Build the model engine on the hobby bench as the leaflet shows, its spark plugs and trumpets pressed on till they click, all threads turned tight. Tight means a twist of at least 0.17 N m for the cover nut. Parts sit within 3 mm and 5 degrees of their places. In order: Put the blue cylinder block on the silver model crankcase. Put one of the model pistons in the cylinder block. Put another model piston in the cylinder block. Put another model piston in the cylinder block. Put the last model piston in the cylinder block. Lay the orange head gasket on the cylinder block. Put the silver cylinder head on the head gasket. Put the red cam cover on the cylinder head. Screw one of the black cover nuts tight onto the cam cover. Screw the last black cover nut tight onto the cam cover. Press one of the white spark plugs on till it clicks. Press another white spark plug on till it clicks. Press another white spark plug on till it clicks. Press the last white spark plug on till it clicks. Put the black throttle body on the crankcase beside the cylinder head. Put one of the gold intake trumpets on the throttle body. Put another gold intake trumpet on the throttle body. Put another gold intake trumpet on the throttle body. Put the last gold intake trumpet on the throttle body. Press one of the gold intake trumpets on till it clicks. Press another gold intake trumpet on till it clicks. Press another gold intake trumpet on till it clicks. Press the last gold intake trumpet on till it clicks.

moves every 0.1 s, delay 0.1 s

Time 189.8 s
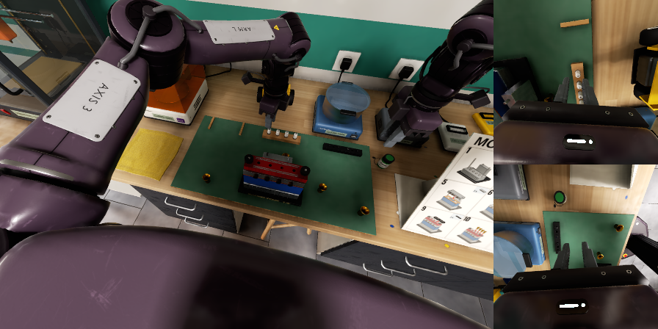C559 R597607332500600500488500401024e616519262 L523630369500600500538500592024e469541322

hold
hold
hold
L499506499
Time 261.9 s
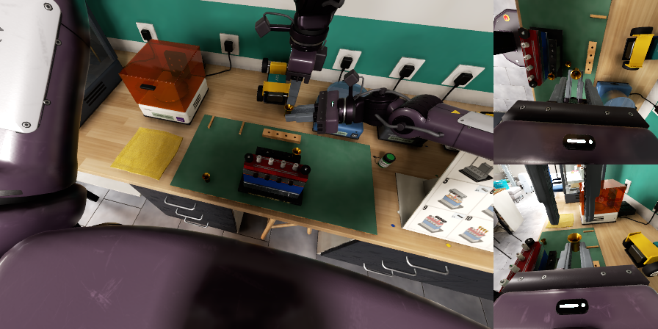C559 R531602351409533523525500597016e622548265 L532588350500600500524500597035e469506308

hold
hold
hold
hold
hold
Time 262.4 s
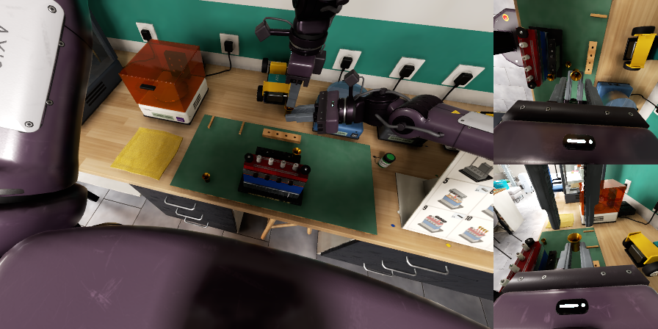C559 R531602351409533523525500597016e622548265 L532589350500600500524500597035e469506309

R498499499 L497500499
L496500499
R498499499
hold
hold
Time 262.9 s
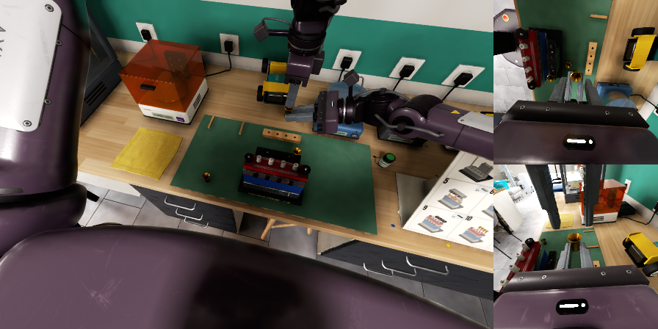C559 R531602351409533523525500597016e622548265 L532589350500600500524500597035e468506309

L499505499
L499510500
L498514500
L498515500
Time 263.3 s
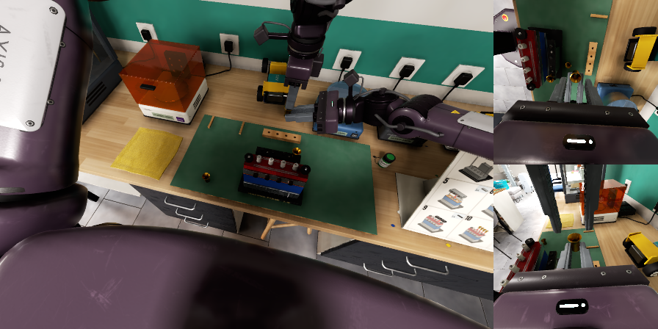C559 R531602351409533523525500597016e621548265 L532592351500600500524500597035e468508310

L499513499
L499509498
L498505499
L498502499
